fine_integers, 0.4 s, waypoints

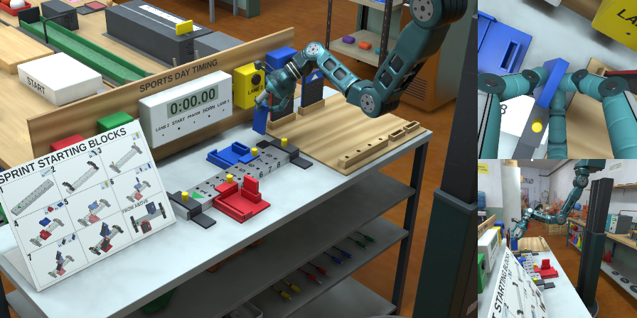R 602 78 149, 51 15 -85, 4 -99 -15, 6, tips 0 -19 151, 6 4 147, -6 4 147. Base. Camera -809 1355 1132, 65 -54 -53, -64 -77 0
60163,7828,14870,-28801,79,-7962,593,0,-1908,15141,643,372,14693,-631,364,14672,0,0,0

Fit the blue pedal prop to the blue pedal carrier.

60432,14440,13447,-28215,-1142,-8388,975,0,816,13618,-1385,-866,12932,1271,-837,13073,-1,0,-1
